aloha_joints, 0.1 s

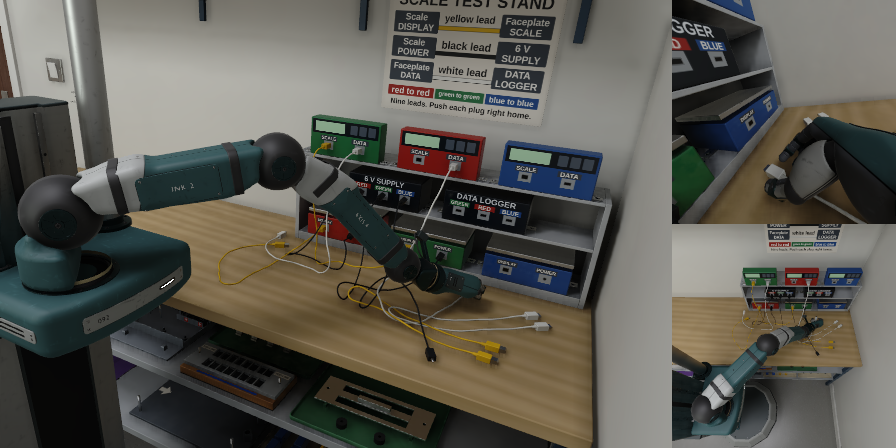R joints -47 73 64 -19 66, 589 616 23, 0 81 -59, 100 -1 0, 17, tips 15 24 124, 15 70 125, 7 43 74. Torso joints 638. Base. Camera 727 -456 584, -38 84 -37, 90 43 5
[-0.815, 1.269, 1.118, -0.327, 1.158, 0.18, 0.015, 0.024, 0.124, 0.015, 0.070, 0.125, 0.007, 0.043, 0.074, 0.638, 0.000, 0.000, 0.000]

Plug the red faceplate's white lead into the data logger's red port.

[-0.816, 1.304, 1.072, -0.319, 1.159, 0.18, 0.015, 0.024, 0.124, 0.015, 0.069, 0.125, 0.007, 0.043, 0.074, 0.638, 0.000, 0.000, 0.000]
